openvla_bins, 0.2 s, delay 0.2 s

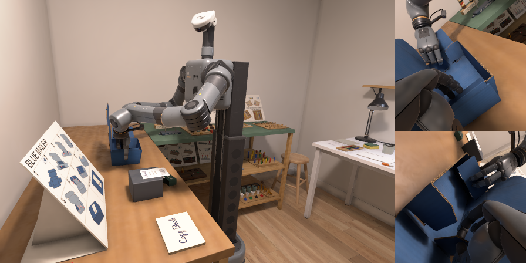R -462 68 1284, -44 90 7, 29 22 -93, 0, tips 17 37 107, 24 50 108, 6 45 64, -14 43 56. L -352 108 1078, -4 97 26, 34 25 -90, 80, tips 17 1 124, 28 -95 125, 6 -96 125, -13 -40 67. Base. Camera 452, 4 -97 -25

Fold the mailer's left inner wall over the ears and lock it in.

128 128 128 128 128 128 0 128 128 128 128 128 128 128 128 128 128 128 128 128 133 129 128 128 128 241 128 128 128 128 128 128 128 130 128 128 128 128 128 128 128
